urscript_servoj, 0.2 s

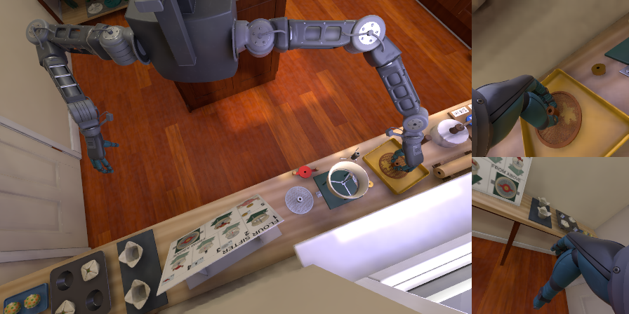R joints 89 107 -104 144 -129 53 -132, 370 -366 142, 0 0 -100, 100 0 0, 96, tips 15 -12 123, 21 106 124, 4 106 125, -13 107 122. L joints 50 95 -92 60 146 -24 -43, 346 826 25, -1 0 -100, -92 -39 0, 15, tips 15 -30 124, 24 -59 126, 6 -61 125, -10 -43 56. Torso joints 292. Base. Camera 665 244 943, -35 -10 -93, -4 99 -9
servoj([1.5548, 1.8716, -1.8202, 2.5057, -2.2567, 0.9271, -2.2962]) # right
rq_move(0) # right
set_thumb([0.015, -0.012, 0.123]) # right
set_index([0.021, 0.106, 0.124]) # right
set_middle([0.004, 0.106, 0.125]) # right
set_ring([-0.013, 0.107, 0.122]) # right
servoj([0.8812, 1.6535, -1.6081, 1.0499, 2.5435, -0.4263, -0.7529]) # left
rq_move(216) # left
set_thumb([0.015, -0.030, 0.124]) # left
set_index([0.024, -0.059, 0.126]) # left
set_middle([0.006, -0.061, 0.125]) # left
set_ring([-0.010, -0.043, 0.056]) # left
set_torso([0.292])
set_base([0.000, 0.000, 0.0000])

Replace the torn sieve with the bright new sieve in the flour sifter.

servoj([0.8807, 1.6556, -1.6056, 1.0524, 2.5379, -0.4277, -0.7481]) # left
rq_move(206) # left
set_thumb([0.015, -0.027, 0.124]) # left
set_index([0.024, -0.062, 0.126]) # left
set_middle([0.006, -0.064, 0.125]) # left
set_ring([-0.010, -0.043, 0.055]) # left
set_base([0.000, 0.000, -0.0001])
